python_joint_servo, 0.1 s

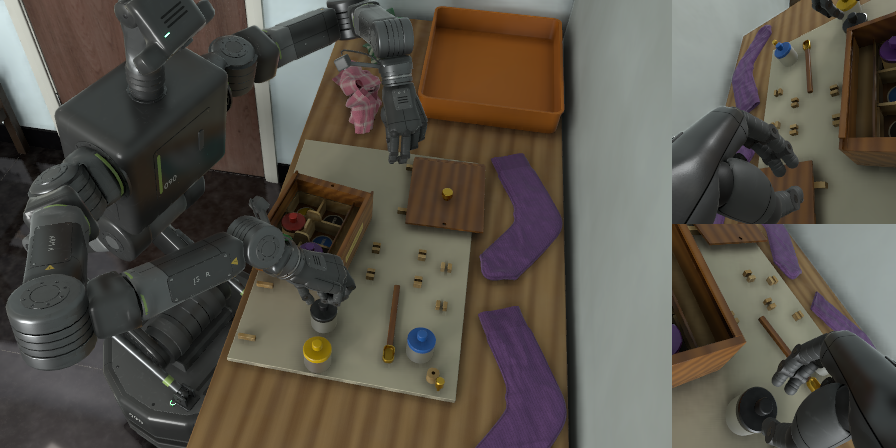R joints 123 43 -109 119 81 -48 37, 475 -70 99, 0 0 -100, 71 71 0, 30, tips 15 24 124, 24 69 125, 6 69 125, -10 40 66, -21 39 59. L joints 86 76 -52 122 98 -75 2, 432 263 163, 0 0 -100, -71 70 0, 16, tips 15 -32 124, 24 -63 125, 6 -62 125, -10 -40 66, -21 -39 59. Torso joints 167. Camera 867 -646 1074, -35 56 -75, 85 53 0
right.servo_j([2.143, 0.755, -1.896, 2.076, 1.409, -0.832, 0.648])
right.gripper.move(0.030)
right.move_thumb(0.015, 0.024, 0.124)
right.move_index(0.024, 0.069, 0.125)
right.move_middle(0.006, 0.069, 0.125)
right.move_ring(-0.010, 0.040, 0.066)
right.move_little(-0.021, 0.039, 0.059)
left.servo_j([1.504, 1.319, -0.911, 2.125, 1.715, -1.304, 0.034])
left.gripper.move(0.016)
left.move_thumb(0.015, -0.032, 0.124)
left.move_index(0.024, -0.063, 0.125)
left.move_middle(0.006, -0.062, 0.125)
left.move_ring(-0.010, -0.040, 0.066)
left.move_little(-0.021, -0.039, 0.059)
torso.move(0.167)

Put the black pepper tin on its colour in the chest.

right.servo_j([2.135, 0.753, -1.899, 2.078, 1.394, -0.828, 0.658])
right.gripper.move(0.029)
right.move_thumb(0.015, 0.027, 0.124)
right.move_index(0.024, 0.067, 0.125)
right.move_middle(0.006, 0.067, 0.125)
right.move_ring(-0.010, 0.041, 0.065)
left.move_ring(-0.010, -0.040, 0.065)
